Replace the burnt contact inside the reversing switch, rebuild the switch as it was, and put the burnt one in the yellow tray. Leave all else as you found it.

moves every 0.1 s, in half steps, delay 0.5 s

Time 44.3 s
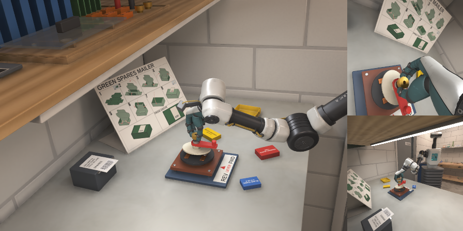C526 R508653526500600500442500582022t516527624i524564625m507564625r491540560l479540554e595644507

R504496497497398501500
R504494497498400499500m499492497r500501499
R504494497498402499500
R503496499497402501500
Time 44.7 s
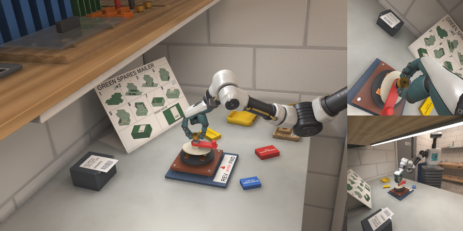C526 R508653526500600501402500518021t516527624i524564625m507564625r490541557l478541552e605639529

R503496499499402502500
R504494497499412502500
R504494497500426500500
R503494499500438500500
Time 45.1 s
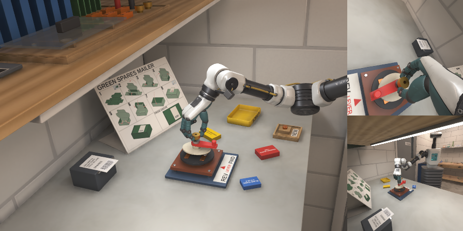C526 R509653526501600501415501448021t515528624i524564625m506564625r490542556l478542551e602629536

R504494497502444501500
R506492496502458501500
R506488496
R505486498
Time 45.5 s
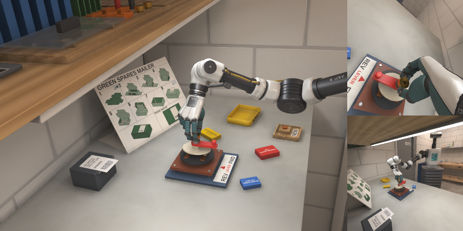C526 R509653526500600500463499407021t515527624i524564625m506564625r490542556l478542551e587621526

hold
R505494498500500500500
hold
hold
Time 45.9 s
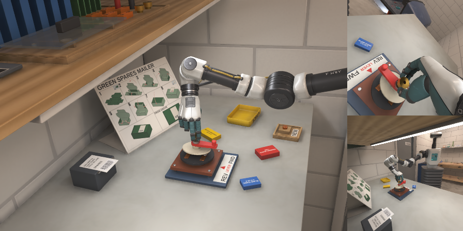C526 R508653526500600500497500400021t515527624i524563625m506564625r490542556l478542551e578611518

hold
hold
hold
R508496497
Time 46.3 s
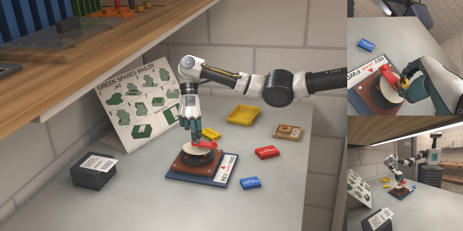C526 R508652526500600500498500400021t515527624i524563625m506564625r490542556l478542551e577610518

hold
hold
hold
R501482494500506500500
R495474488500512500500
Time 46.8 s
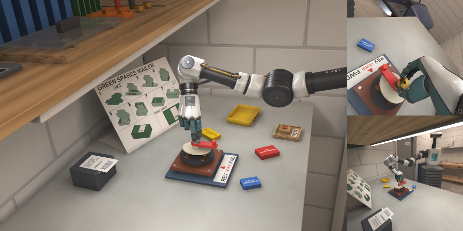C526 R509652526500600500498500400021t515527624i524563625m506564625r490542556l478542551e578611518

R483482480500526500500
R473498470500540500500
R460518459500556500500
R451530450502568501500
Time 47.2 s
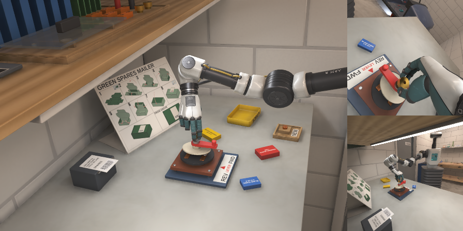C526 R508650525500600500495500400021t515527624i524563625m506564625r490542556l478542551e578611519

R446542447502574501500
R443548446499576502500
R441554445499576502500
R443558446501578503500t503516495i498492497r500501500
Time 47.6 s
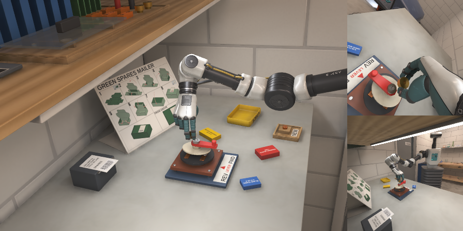C526 R501652519501600500464500407021t515527624i524563625m506564625r490542556l478542551e580617518

R446562447502574501500
R452564453502566501500
R461560462502552501500
R470556471502540501500
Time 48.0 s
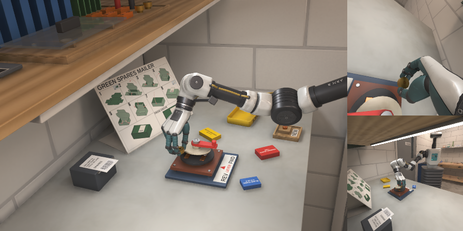C526 R489663508501600499421500439021t515527624i524563625m506564625r490542556l478542551e583628511

R482544482501524503500t500515496
R496536491502512501500
R501518498
R503504499
